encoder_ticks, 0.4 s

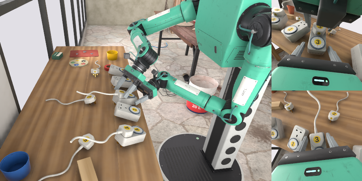R joints 61 24 -91 115 20 -73 -109, 541 37 82, 62 30 -72, 44 -90 0, 67. L joints -7 -8 -46 99 -84 -72 -104, 487 10 27, 88 42 -23, 43 -90 1, 82. Torso joints 666. Base. Camera 633 829 572, -17 -84 -52, -98 17 5
2743,2324,1016,3354,2270,1223,810,67,1971,1955,1528,3171,1097,1229,866,82,666,0,0,2048

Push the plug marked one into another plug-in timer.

2773,2330,1050,3382,2326,1170,824,67,1947,1957,1507,3235,1091,1222,817,82,666,0,0,2048
